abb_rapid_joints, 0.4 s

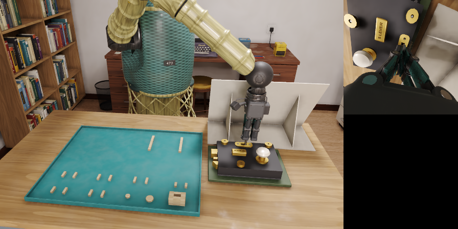R joints 124 -4 43 87 137 53 170, 735 172 97, 0 0 -100, -94 35 0, 5. Torso joints 624. Base. Camera 1492 -305 641, -85 21 -48, 24 97 0
MoveAbsJ [124.1,-4.3,43.2,87.5,137.5,52.9,170.1], vmax, fine, tool0;
g_MoveTo 5.3;
Set_torso [623.5];
Set_base [0.0,0.0,0.0];

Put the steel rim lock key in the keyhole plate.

MoveAbsJ [124.0,-4.2,43.2,87.5,137.4,52.8,170.1], vmax, fine, tool0;
g_MoveTo 0.0;
